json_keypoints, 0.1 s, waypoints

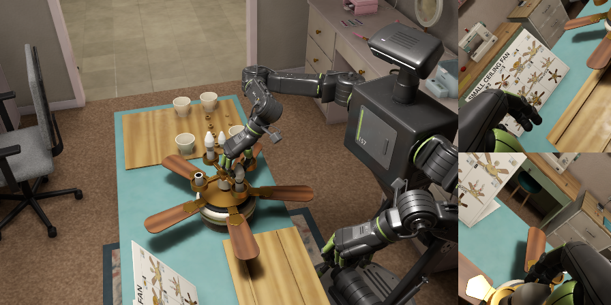R 475 -143 270, 0 0 -100, 99 -11 0, 23, tips 9 26 123, 24 65 125, 5 63 125, -10 43 56, -22 41 51. L 433 345 368, 0 -1 -100, -82 57 0, 48, tips 15 -15 124, 24 -78 125, 6 -79 126, -9 -40 66, -22 -39 60. Base. Camera 916 843 1220, -30 -72 -63, -91 41 -4
{"right": {"points": [475.5, -143.0, 390.0, 453.9, -140.9, 270.1, 496.8, -145.6, 270.0], "thumb": [8.5, 26.0, 123.4], "index": [23.8, 64.9, 124.8], "middle": [5.0, 63.4, 124.7], "ring": [-10.0, 43.3, 55.6], "little": [-21.8, 41.5, 50.9]}, "left": {"points": [432.8, 345.7, 488.0, 404.9, 364.6, 367.9, 461.2, 325.6, 368.2], "thumb": [14.9, -15.1, 123.8], "index": [24.1, -78.4, 125.5], "middle": [6.1, -78.7, 125.6], "ring": [-9.5, -39.7, 66.1], "little": [-21.7, -38.6, 59.6]}, "base": [0.0, 0.0, 0.000]}

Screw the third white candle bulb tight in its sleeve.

{"right": {"points": [474.8, -139.1, 391.3, 450.7, -136.9, 271.3, 498.8, -142.7, 271.3], "thumb": [8.4, 22.5, 123.4], "index": [23.7, 68.4, 124.8], "middle": [4.1, 66.9, 124.8], "ring": [-10.4, 42.7, 55.7], "little": [-21.4, 41.5, 50.9]}, "left": {"points": [433.0, 346.8, 487.5, 405.1, 365.3, 367.3, 461.6, 326.4, 367.7], "thumb": [14.7, -14.3, 123.9], "index": [24.2, -78.2, 125.5], "middle": [6.1, -79.3, 125.6], "little": [-21.2, -38.0, 58.1]}, "base": [-0.1, 0.0, 0.001]}
